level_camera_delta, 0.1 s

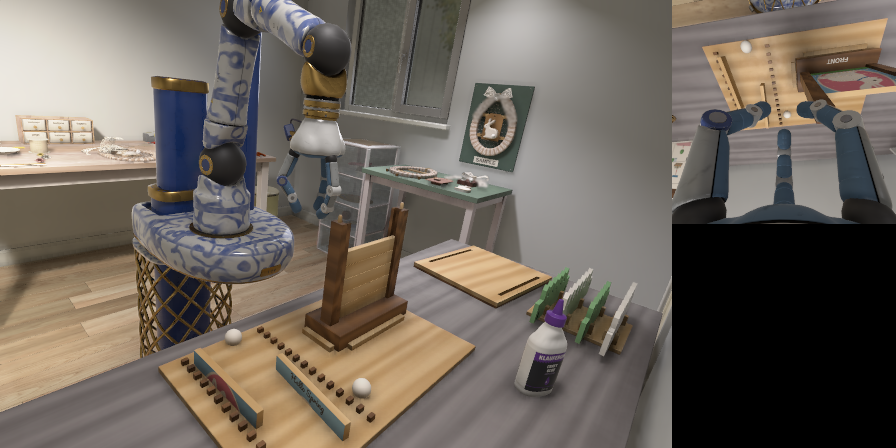R -21 185 646, 0 100 0, 99 0 15, 35, tips 0 -26 146, 22 13 146, -22 13 147. Base. Camera 1277, 3 31 95, 99 -11 0

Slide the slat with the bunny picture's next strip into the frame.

R469533474500480500501t500500500i500500499m500500500 B500500500
